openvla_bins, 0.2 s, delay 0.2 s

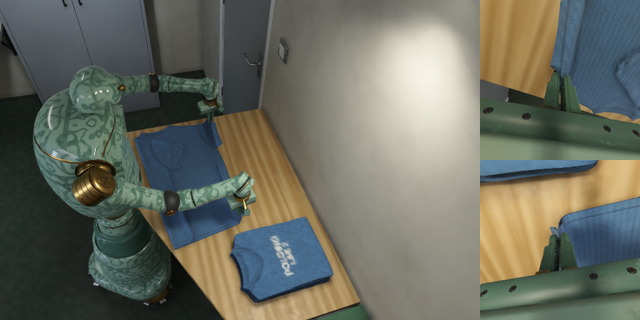R 2 219 1524, -4 63 78, -90 32 -30, 5. L -149 -200 1788, -5 64 77, -89 32 -32, 5. Base. Camera 1381, 5 -64 -77

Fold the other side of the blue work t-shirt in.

121 129 124 130 133 124 16 111 131 118 129 129 127 16 128 128 128
